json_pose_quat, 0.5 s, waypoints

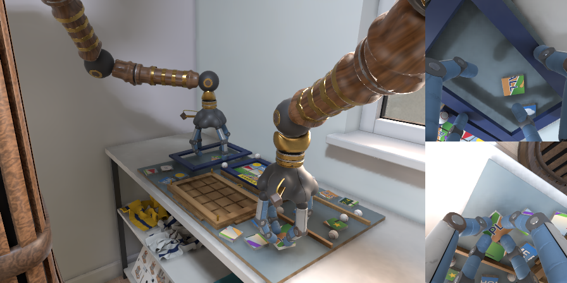R 443 -305 61, 0 1 -100, 26 97 1, 27, tips 0 -22 179, 25 0 180, 0 24 179, -24 0 180. L 632 262 67, 4 0 -100, 1 100 0, 161, tips 0 89 178, 52 0 176, 0 -91 178, -53 0 177. Base. Camera -50 -713 488, 55 78 -31, 82 -58 0
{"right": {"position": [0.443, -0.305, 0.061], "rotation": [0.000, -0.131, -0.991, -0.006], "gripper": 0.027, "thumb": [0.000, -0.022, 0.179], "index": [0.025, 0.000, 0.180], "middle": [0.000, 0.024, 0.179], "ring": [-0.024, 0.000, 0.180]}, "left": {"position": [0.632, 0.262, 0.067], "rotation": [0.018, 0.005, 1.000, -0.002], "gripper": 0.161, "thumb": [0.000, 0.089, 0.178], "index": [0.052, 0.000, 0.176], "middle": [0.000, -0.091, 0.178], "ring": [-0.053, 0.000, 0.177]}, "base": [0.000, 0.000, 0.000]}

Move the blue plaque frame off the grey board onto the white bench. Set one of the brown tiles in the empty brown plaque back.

{"right": {"position": [0.435, -0.204, 0.105], "rotation": [-0.002, 0.164, -0.986, -0.004], "gripper": 0.012, "thumb": [0.000, -0.007, 0.170], "index": [0.000, 0.000, 0.166], "middle": [0.000, 0.000, 0.166], "ring": [0.000, 0.000, 0.166]}, "left": {"position": [0.635, 0.384, 0.108], "rotation": [0.009, 0.005, 1.000, -0.003], "gripper": 0.146, "thumb": [0.000, 0.070, 0.179], "index": [0.051, 0.000, 0.176], "middle": [0.000, -0.058, 0.178], "ring": [-0.052, 0.000, 0.176]}}
